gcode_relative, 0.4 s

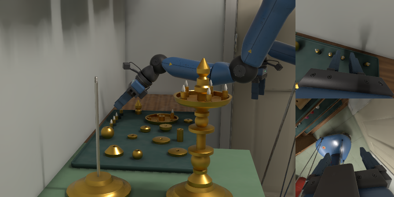R 272 -215 843, 0 0 -100, 0 -100 0, 94. L 676 304 857, 62 34 -71, 48 -88 0, 29. Base. Camera -180 1589 1230, 48 -85 -22, -87 -49 0

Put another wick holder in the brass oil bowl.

T2 G91 G1 X6.5 Y5.6 Z0.7
